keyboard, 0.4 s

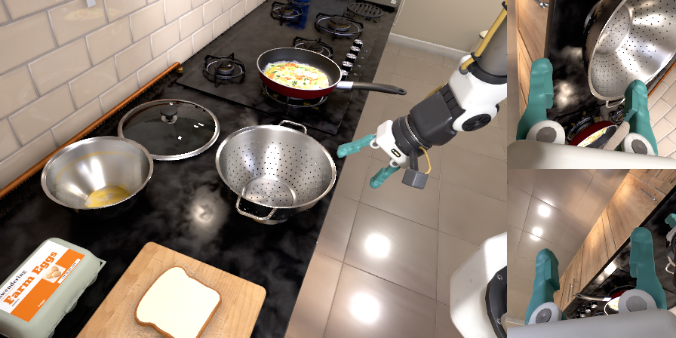R 461 239 417, 0 100 0, -93 0 -38, 72. L 235 410 460, -49 85 17, -80 -52 29, 72. Camera 588, 7 69 72, 99 -10 0

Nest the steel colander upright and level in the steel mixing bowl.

L> a30 f52 w11 e1 x38
